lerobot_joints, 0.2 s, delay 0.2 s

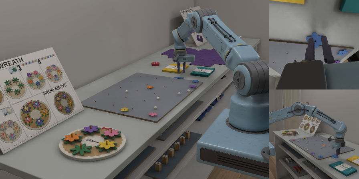R joints 43 64 -6 55 -14 73 0, 540 -487 41, 0 1 -100, -94 -35 -1, 17. Torso joints 492. Base. Camera -142 1138 563, 48 -81 -34, -86 -51 -3
{"j1.pos": 43.1, "j2.pos": 63.5, "j3.pos": -5.9, "j4.pos": 54.6, "j5.pos": -14.0, "j6.pos": 73.4, "j7.pos": 0.3, "grip.pos": 23, "t1.pos": 492.4, "forward.pos": 0.0, "left.pos": 0.0, "turn_left.pos": 0.0}

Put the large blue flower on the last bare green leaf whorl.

{"j1.pos": 41.3, "j2.pos": 64.2, "j3.pos": -6.6, "j4.pos": 52.0, "j5.pos": -14.2, "j6.pos": 75.7, "j7.pos": 2.6, "grip.pos": 82, "t1.pos": 492.4, "forward.pos": 0.0, "left.pos": 0.0, "turn_left.pos": 0.0}
